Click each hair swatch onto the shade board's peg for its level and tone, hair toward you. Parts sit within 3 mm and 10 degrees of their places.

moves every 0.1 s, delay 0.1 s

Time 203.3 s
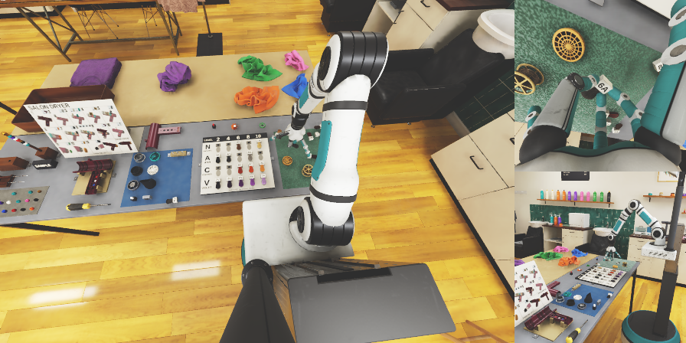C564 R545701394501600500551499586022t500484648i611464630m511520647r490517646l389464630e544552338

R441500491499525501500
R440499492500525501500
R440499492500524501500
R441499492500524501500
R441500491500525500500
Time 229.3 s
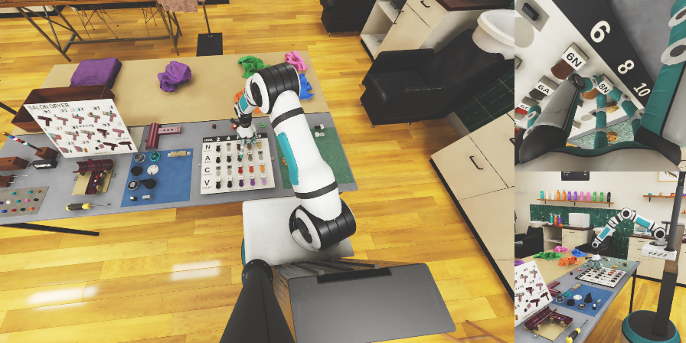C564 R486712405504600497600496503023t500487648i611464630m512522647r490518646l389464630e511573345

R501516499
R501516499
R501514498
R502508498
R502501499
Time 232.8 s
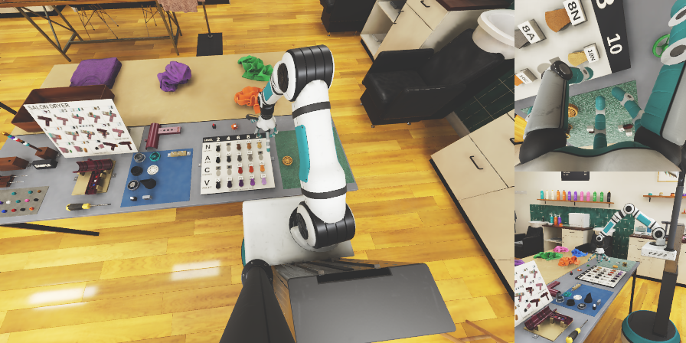C564 R516701410503600499590498545043t500469646i611464630m516523647r483523647l389464630e526562344

R567499510500472500500
R567499510500472501500
R566499510500472501500
R566499510501472500500
R567499510501472500500
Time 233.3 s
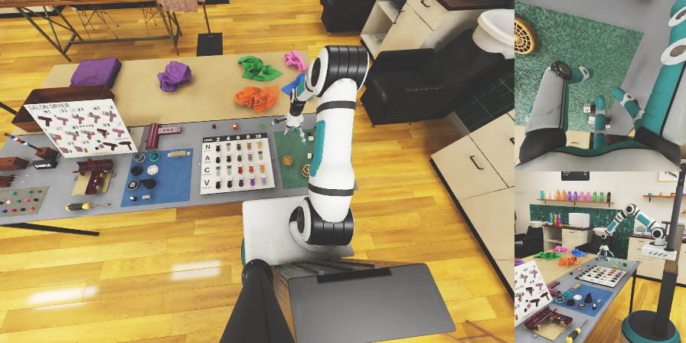C564 R551701416501600500555499583043t500469646i611464630m516523647r483523647l389464630e545563346

R567499510500472500500
R566500510499472500500
R564501509500473500500
R555502508500477500500
R543503506500481500500
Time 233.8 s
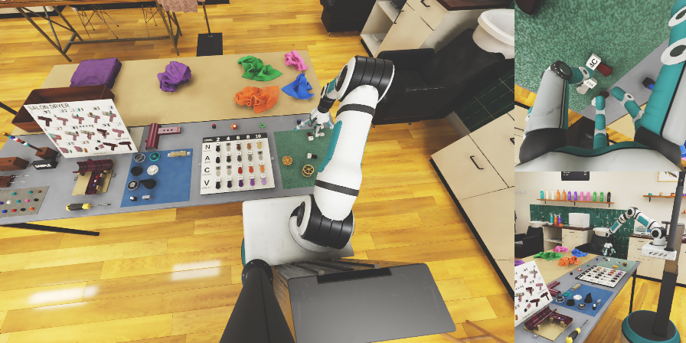C564 R586701422500600500508500600043t500469646i611464630m516523647r483523647l389464630e563570348

R528505504500487499500
R516506502500493499500
hold
R501501499
hold
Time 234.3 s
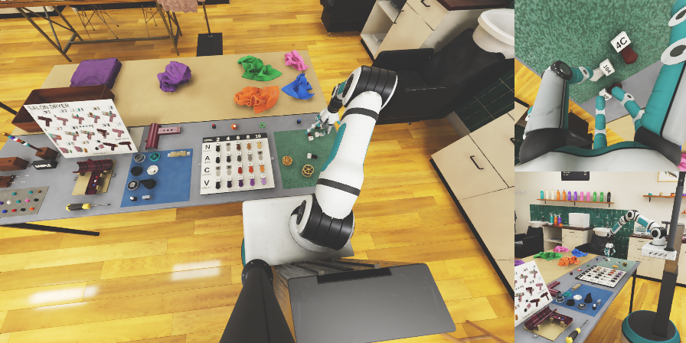C564 R597704423500600500491500600043t500469646i611464630m516523647r483523647l389464630e571577349

hold
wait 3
R498498500
hold
hold
hold
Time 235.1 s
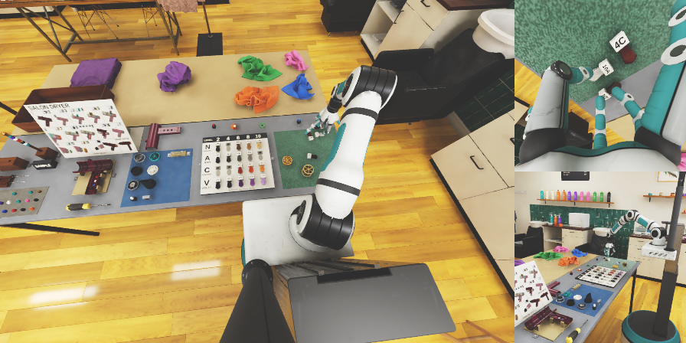C564 R597704424500600500491500600043t500469646i611464630m516523647r483523647l389464630e570577349

R495507498
R491516498
R491520498
R494518498
R497514498
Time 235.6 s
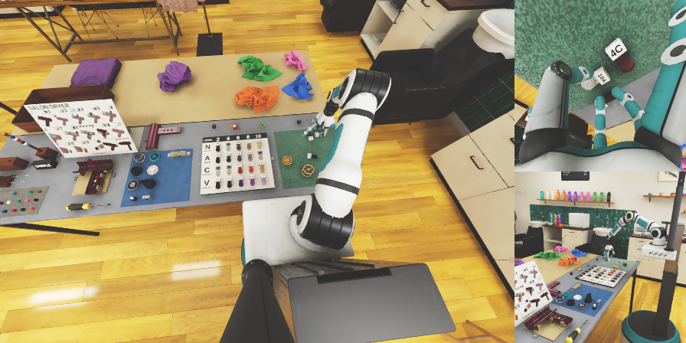C564 R594711423500600500491500600043t500469646i611464630m516523647r483523647l389464630e570580351

R499510498
R500506499
hold
R500501499
hold
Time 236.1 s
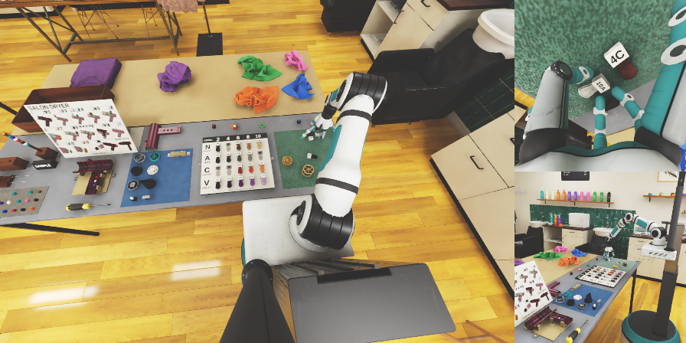C564 R593715423500600500491500600043t500469646i611464630m516523647r483523647l389464630e570583352

R500499499
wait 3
Rt500513503m495492501r505492501
Rt500518499m492488496r508488496
Rt500521496m491487495r509487495
Rt500526488m490485492r510486492
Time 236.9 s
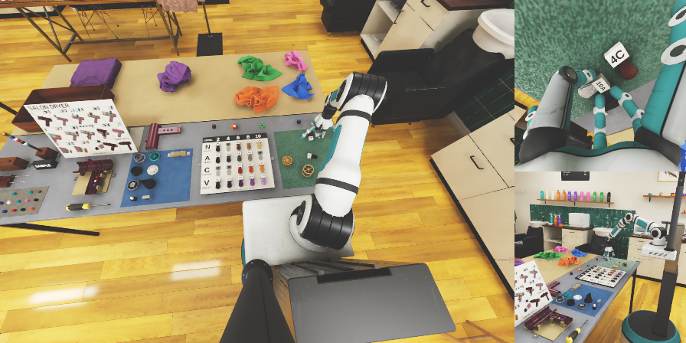C564 R593715423500600500491500600028t500478648i611464630m513518647r487518647l389464630e570583352

Rt500527487m489485490r510486491
Rt500527486m489484489r510485489
Rt500527484
hold
Rm489482488r509483489
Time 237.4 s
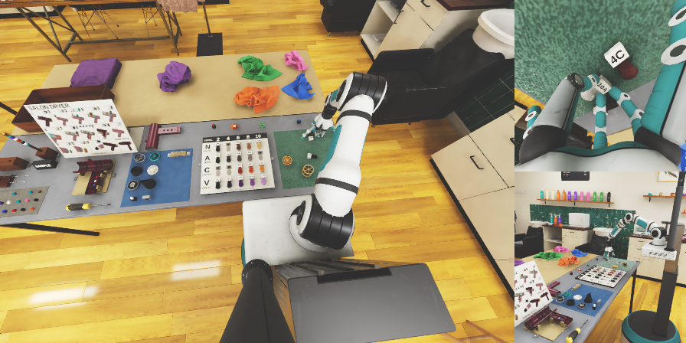C564 R593715423500600500491500600023t500485648i611464630m512519647r490517646l389464630e570583352

Rt500526484m489481488r509482489
hold
hold
R500493499
R499486499500501500500
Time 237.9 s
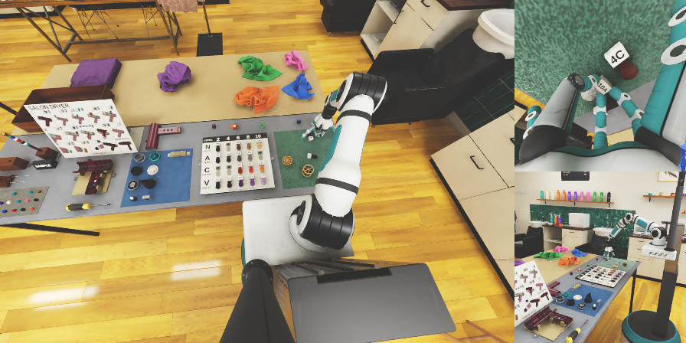C564 R593715423500600500491500600023t500485648i611464630m512520647r490518646l389464630e570583352

R496477498500502500500
R490471495500505500500
R475473489500513500500
R460479484500521501500
R447488479500527501500
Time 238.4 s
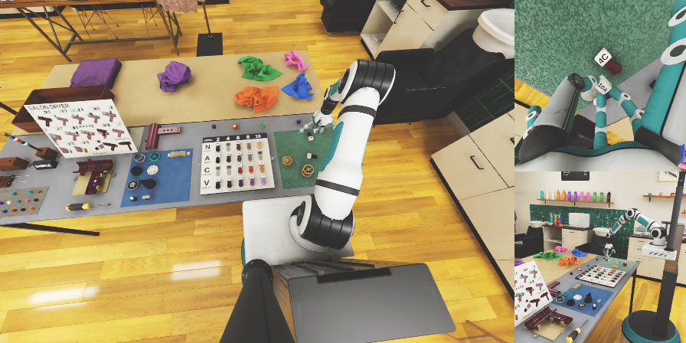C564 R586703420500600500506500600023t500485648i611464630m512520647r490518646l389464630e566573348

R440494476499531501500
R438498474499533501500
R438499474499533501500
R439499475500533501500
R439499475500533502500
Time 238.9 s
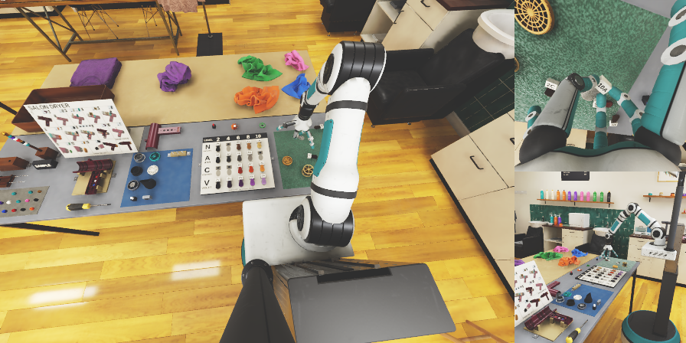C564 R554701407499600500560501580023t500485648i611464630m512520647r490518646l389464630e551560343

R438499474500533502500
R438499475500533501500
R439500475500533501500
R441500475500532502500
R449500479500528502500
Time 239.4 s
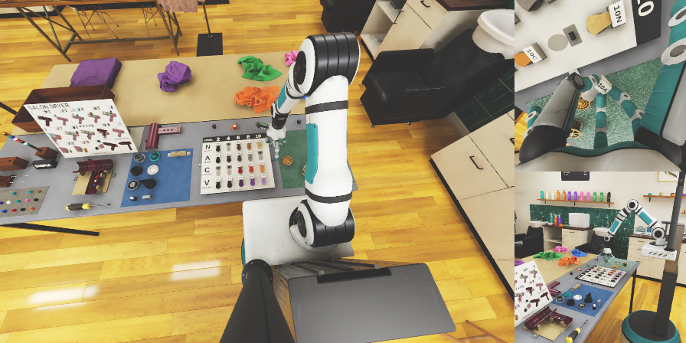C564 R523701395498600502593501536023t500485648i611464630m512520647r490518646l389464630e533553338

R460501483500522501500
R474502488500515501500
R484502493500509501500
R494501496500505501500
R499500498
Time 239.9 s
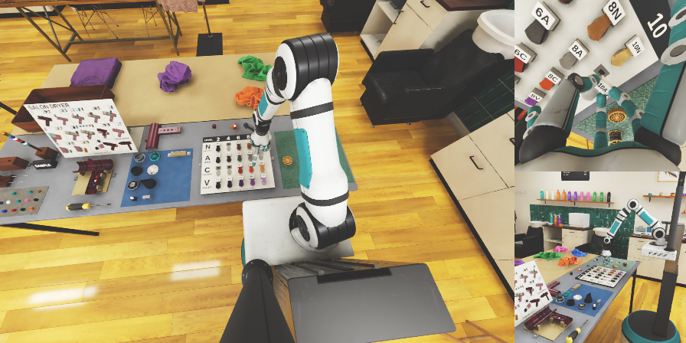C564 R503702387498600503600502500023t500485648i611464630m512520647r490518646l389464630e523553335

hold
R501499500
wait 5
R502499499
R503499499
hold
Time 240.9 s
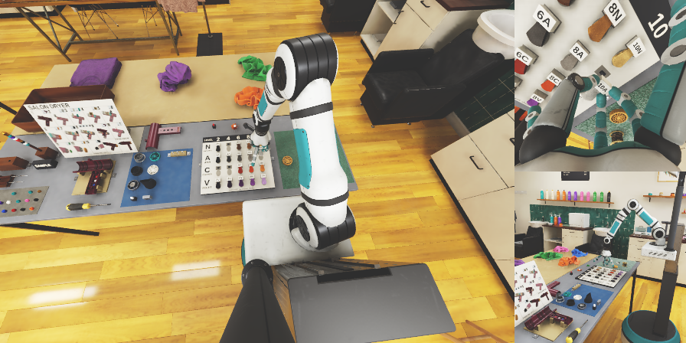C564 R503702387497600503600503499023t500485648i611464630m512520647r490518646l389464630e523553335

hold
hold
R500507499
R501514500
R501516500501500501500
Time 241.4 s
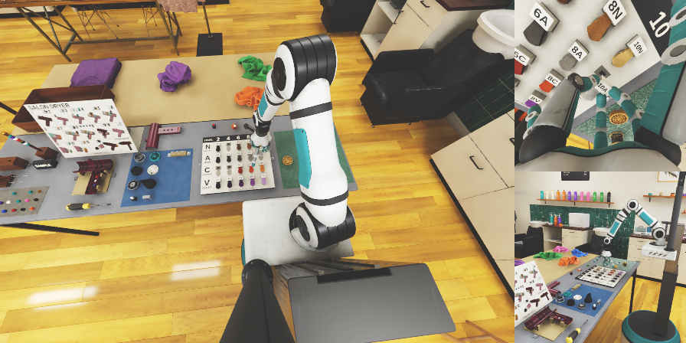C564 R504704387497600503600503499023t500485648i611464630m512520647r490518646l389464630e522553335

R501514499
R501510498
R501506499
R501504500
R501505499
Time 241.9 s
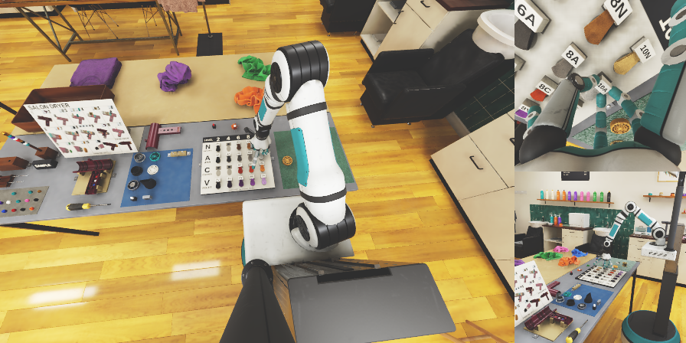C564 R504711387497600503600503499023t500485648i611464630m512520647r490518646l389464630e521558339

R501507499
R501510499
R501513499
R501516499
R501516499
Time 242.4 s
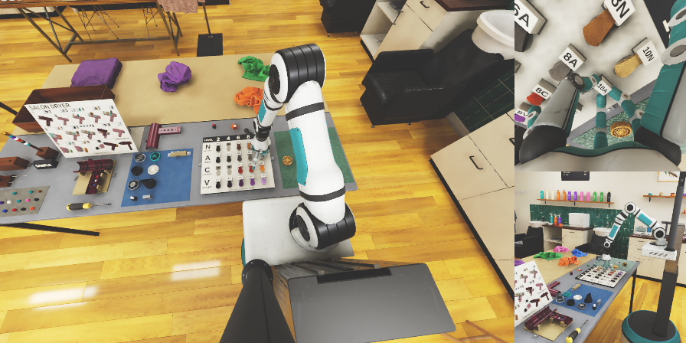C564 R503713388497600504600503499022t500485648i611464630m512519646r490517645l389464630e521560342

R501514499
R501507499
R501501499
R501498499
R501496499
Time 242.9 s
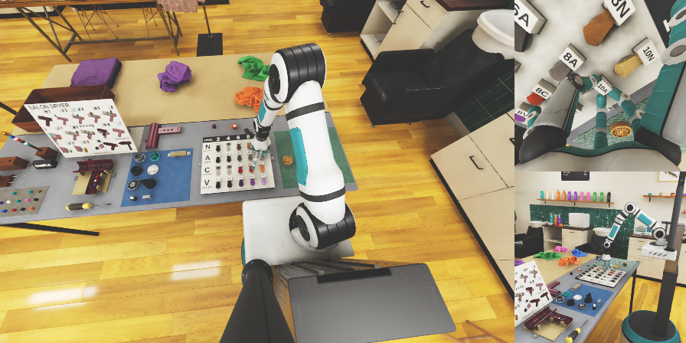C564 R503713387497600504600503499023t500485648i611464630m512519646r490517645l389464630e521560341

hold
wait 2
Rt500498497m506508500r495507499
Rt500488498m505507499
Rt500488498m505507499r495507499
Rt500488497m504505500r494508500
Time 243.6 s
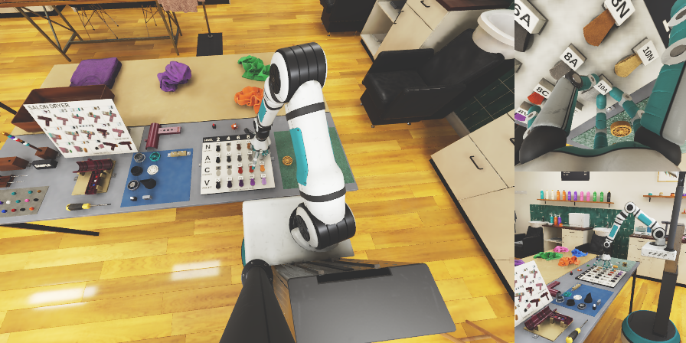C564 R504712387497600503600503499030t500482647i611464630m514523646r488520644l389464630e521559340

Rt500489500m501500501r497502502
Rt500494501m500498501r498499502
R501499499t500498502m499497501r500497502
Rt500502500m499497500
Rt500502500
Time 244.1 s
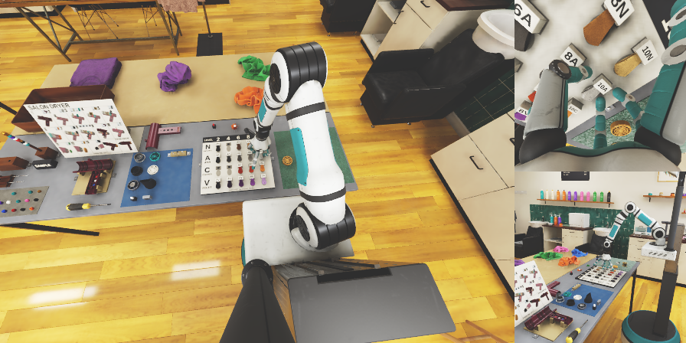C564 R504712387497600503600503499046t500467647i611464630m517525646r483524646l389464630e521559340

hold
Rt500501500
hold
R501498499
R501493499
R502487500
R507480502500497500500
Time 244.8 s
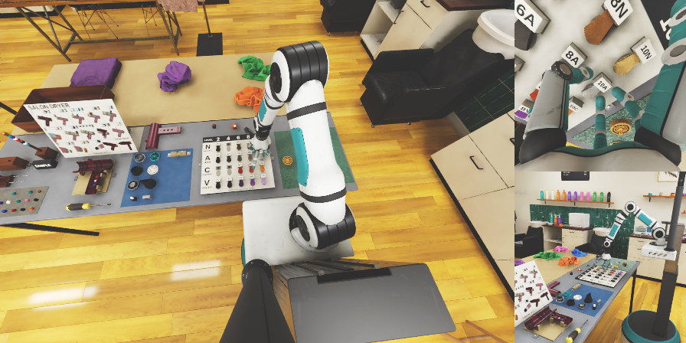C564 R504710387497600503600503499043t500469647i611464630m517523646r483523646l389464630e521558339

R515476507500493500500
R529480514500485500500
R542487521499478499500
R553493527499474499500
R558497529500471499500
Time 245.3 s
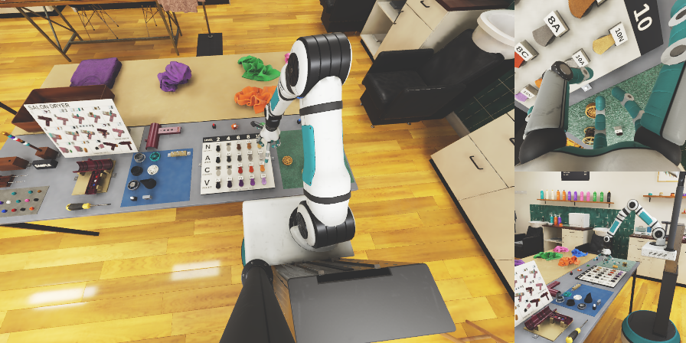C564 R518701395497600502597503525043t500469647i611464630m517523646r483523646l389464630e530553337

R560499529500469499500
R560499529500469499500
R560499530501469499500
R560500530501469499500
R560500530500469499500
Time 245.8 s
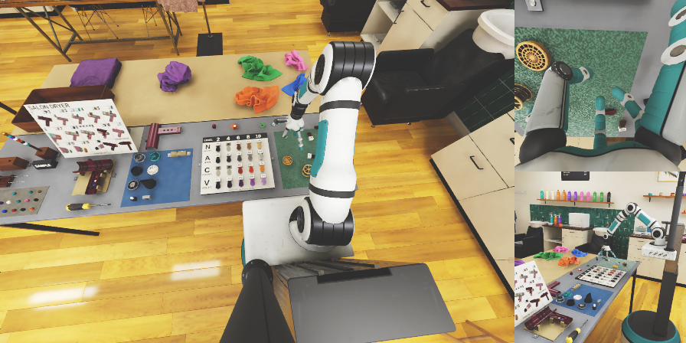C564 R550701411497600500568502574043t500469647i611464630m517523646r483523646l389464630e546560344

R560499530500469498500
R560499530501468498500
R559499529501469499500
R559500529501469499500
R557500529502470499500
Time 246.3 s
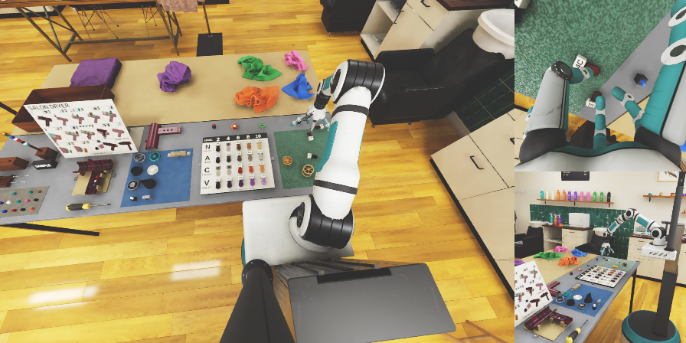C564 R582701428499600499516501599043t500469647i611464630m517523646r483523646l389464630e562573350

R549502525501474499500
R539503519501479499500
R525505512501486499500
R514505507501493499500
R505504503501497499500
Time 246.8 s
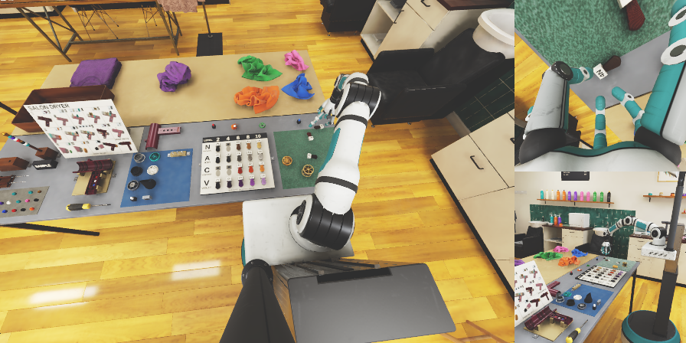C564 R603703439499600499477501597043t500469647i611464630m517523646r483523646l389464630e572592354

hold
hold
hold
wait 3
R499498499
hold
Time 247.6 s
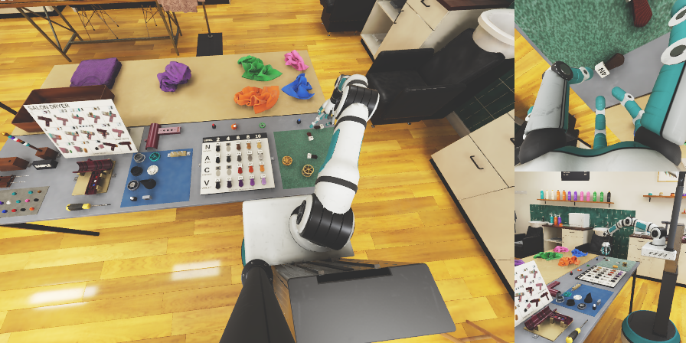C564 R604704440500600500476500597043t500469647i611464630m517523646r483523646l389464630e573594354

hold
R499499499
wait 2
R496508497500501500500
R493516495500502500500
R493520496500502500500
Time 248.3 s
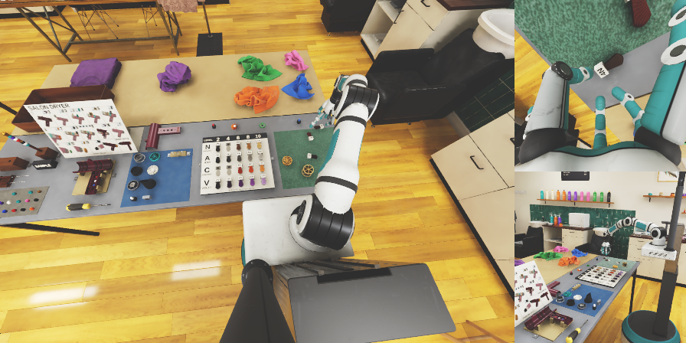C564 R603705439500600500476500597043t500469647i611464630m517523646r483523646l389464630e573594354

R495518497
R497516498
R499511499
R499505499
R499502498
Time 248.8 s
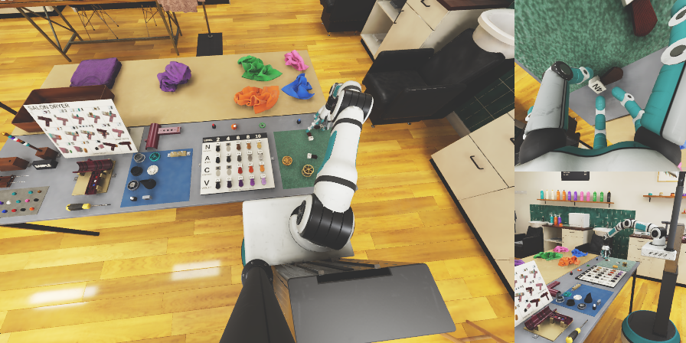C564 R601715438500600500478500598043t500469647i611464630m517523646r483523646l389464630e572600355

R500500499
hold
R500499499
hold
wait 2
Rt500513503m495492501r505492501
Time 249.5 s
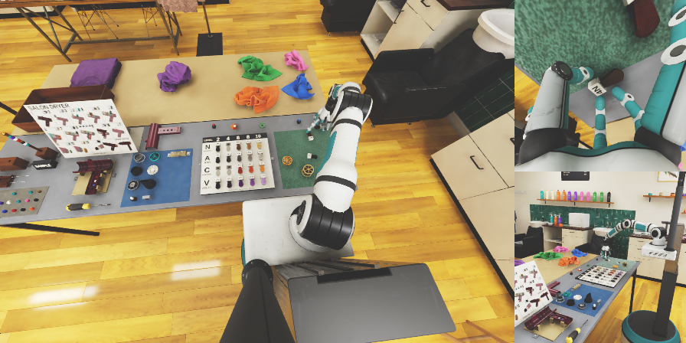C564 R601716438500600500478500598043t500469647i611464630m517523646r483523646l389464630e572600356

Rt500519498m492488497r508489497
Rt500521495m491488495r509488495
Rt500527487m490486492r510486492
Rt500527486m490486490r510484490
Rt500525487m490484489
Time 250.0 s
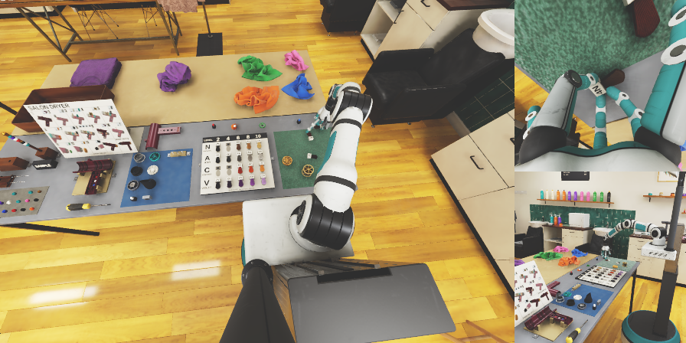C564 R601716438500600500478500598023t500483648i611464630m510516645r488518646l389464630e572600356

Rr509482489
hold
Rm491483489
hold
hold
R500493499
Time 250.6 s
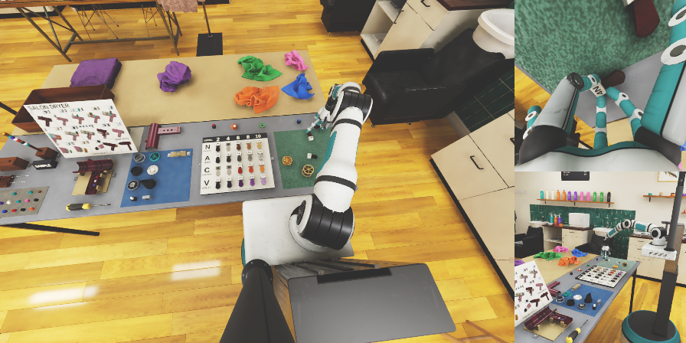C564 R601716438500600500478500598022t500484648i611464630m510516645r489519647l389464630e572600356

R499486499
R496477498
R490472496500498500500
R476472493500493500500
R461477489500488500500
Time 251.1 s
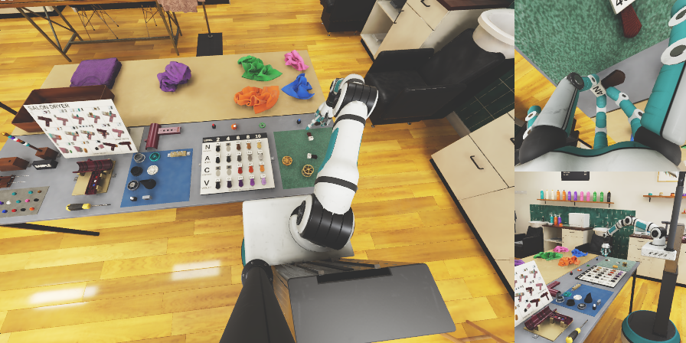C564 R598706437500600500476500597022t500484648i611464630m510516645r489519647l389464630e571592354

R448486486500484500500
R441493484500482501500
R437498484500481501500
R437498484500481501500
R438499483500481501500
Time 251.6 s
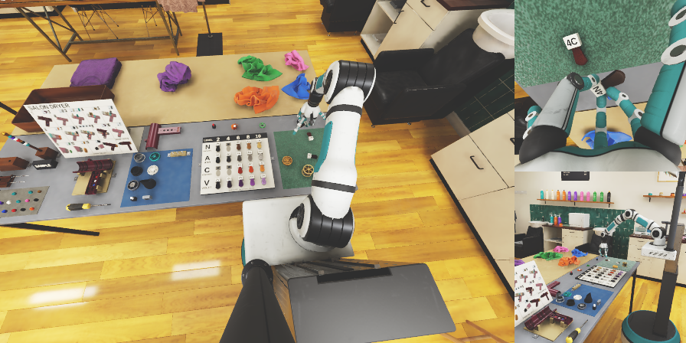C564 R568701430500600501446499584022t500484648i611464630m510516645r489519647l389464630e558575352

R438499483500481501500
R438499484500481500500
R438499484500481500500
R438499484500481501500
R438499484500482501500
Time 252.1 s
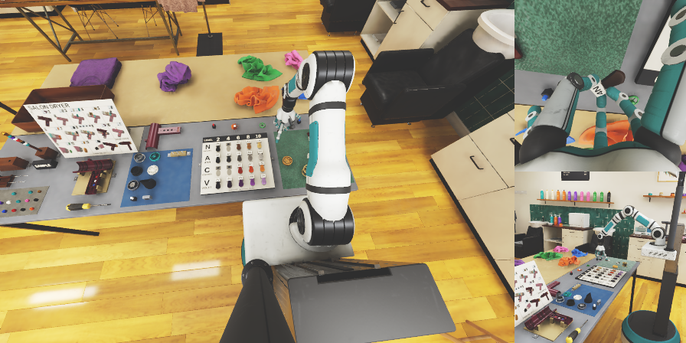C564 R534701421499600501420499560022t500484648i611464630m510516645r489519646l389464630e541567349

R439499483500482501500
R439499483500481501500
R439499484500481501500
R438499484500481501500
R438499484499481501500
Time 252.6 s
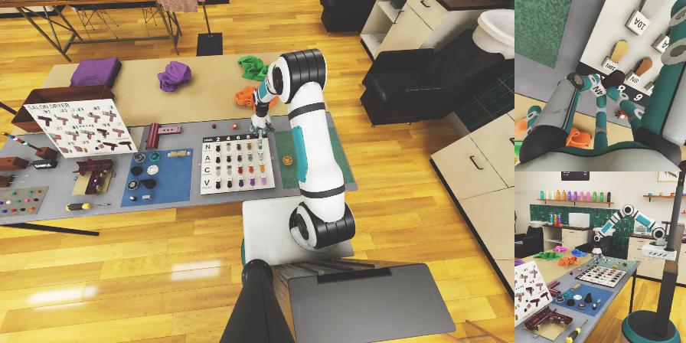C564 R500701413499600500404499529022t500484648i611464630m510516645r489519646l389464630e524565345

R439499484499481501500
R439499484500481501500
R441499484500482501500
R449500486500484501500
R460502489500487501500
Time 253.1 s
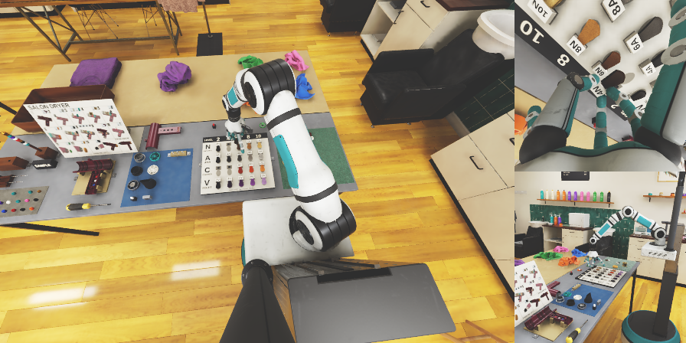C564 R467701404498600499400498494022t500484648i611464630m510516645r489519646l389464630e507568340

R473502493500492501500
R485502495500496501500
R494501497500498501500
hold
hold
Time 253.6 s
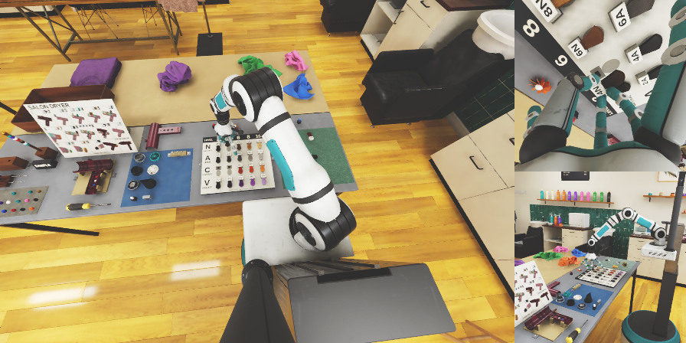C564 R457703401498600499402498482022t500484648i611464630m510516645r489519646l389464630e501572339

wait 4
R502499499
hold
hold
hold
R502506499
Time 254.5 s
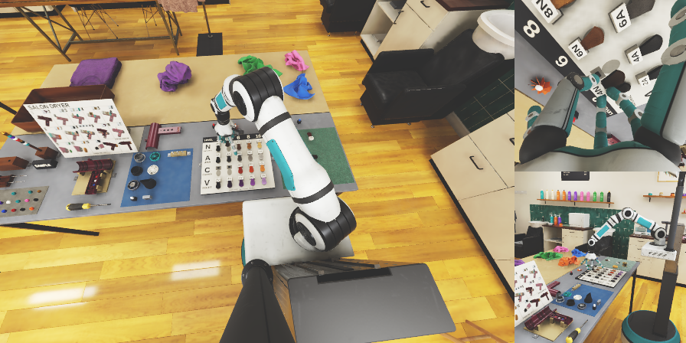C564 R457703402498600499402497482022t500484648i611464630m510516645r489519646l389464630e501572339

R502514499
R501516500
R500514500
R501509499
R501506498
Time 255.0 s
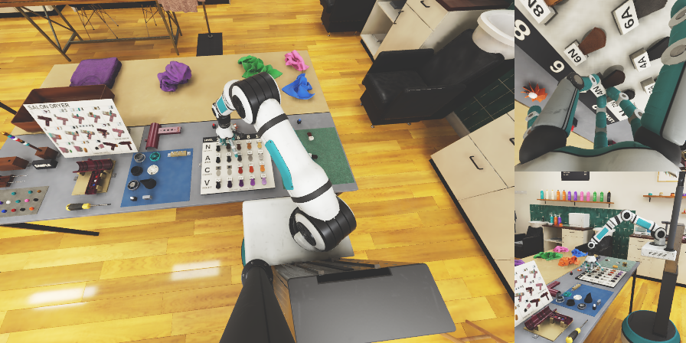C564 R457710402498600498402497482022t500484648i611464630m510516645r489519646l389464630e500576340

R501504499
R501505499
R501507499
R501509499
R502512499
